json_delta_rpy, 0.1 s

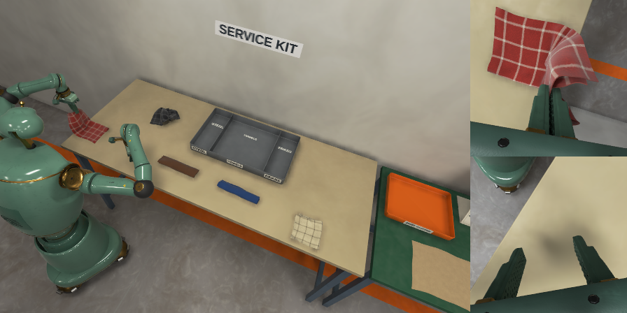R 394 -312 114, -1 26 -97, 71 68 18, 60. L 532 144 140, 0 -12 -99, 0 99 -12, 2. Base. Camera -287 -1095 1287, 60 17 -78, 35 -93 7

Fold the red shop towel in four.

{"left": {"position": {"x": -0.2, "y": -7.1, "z": -1.5}, "rotation": {"roll": 2.7, "pitch": -0.2, "yaw": 0.0}, "grip": 0.00}}
